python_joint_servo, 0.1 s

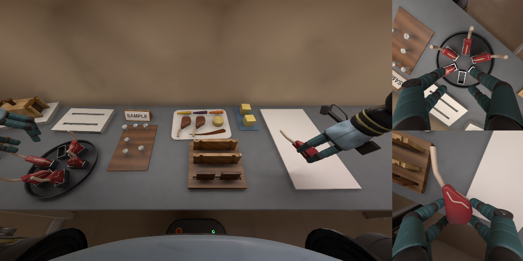R joints 110 103 -96 128 104 -96 97, 328 -363 166, 3 19 -98, 35 -92 -17, 41, tips 19 -29 131, 19 29 131, -19 29 131, -19 -23 131. L joints 0 133 -29 90 -37 72 104, 357 540 191, -2 -13 -99, -60 79 -9, 42, tips 19 29 131, 19 -29 131, -19 -28 131, -19 29 131. Torso joints 718. Base. Head 0 52. Camera 127 0 532, 62 0 -78, 0 -100 0
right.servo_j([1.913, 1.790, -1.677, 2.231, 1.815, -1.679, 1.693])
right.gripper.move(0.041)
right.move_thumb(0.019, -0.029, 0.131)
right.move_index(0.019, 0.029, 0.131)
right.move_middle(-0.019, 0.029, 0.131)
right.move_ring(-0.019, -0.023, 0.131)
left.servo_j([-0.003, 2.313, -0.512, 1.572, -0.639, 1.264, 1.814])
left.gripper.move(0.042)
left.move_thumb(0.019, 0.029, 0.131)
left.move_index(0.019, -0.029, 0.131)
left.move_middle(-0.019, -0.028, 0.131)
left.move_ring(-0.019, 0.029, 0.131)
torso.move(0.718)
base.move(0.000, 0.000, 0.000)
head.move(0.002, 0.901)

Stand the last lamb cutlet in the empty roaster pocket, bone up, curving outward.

right.servo_j([1.913, 1.693, -1.681, 2.235, 1.941, -1.543, 1.593])
right.gripper.move(0.026)
right.move_thumb(0.019, -0.022, 0.130)
right.move_index(0.019, 0.016, 0.128)
right.move_middle(-0.019, 0.017, 0.128)
right.move_ring(-0.019, -0.011, 0.127)
left.servo_j([0.107, 2.266, -0.397, 1.707, -0.688, 1.354, 1.461])
left.gripper.move(0.041)
head.move(0.005, 0.902)
